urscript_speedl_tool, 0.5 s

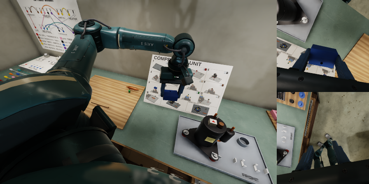R 470 272 -105, 0 100 -1, 12 -1 -99, 48. L 139 336 368, 0 100 1, -99 0 12, 59. Base. Head 48 41. Camera 551, 0 66 75, 100 0 0

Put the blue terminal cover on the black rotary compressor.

speedl(in_tool([0.000, 0.000, 0.000, 0.00, 0.00, 0.00]), a=5) # right
rq_move(145) # right
speedl(in_tool([0.100, -0.206, -0.035, 0.00, 0.01, 0.29]), a=5) # left
rq_move(141) # left
set_base([0.000, 0.000, 0.000])
set_head([0.00, 0.00])
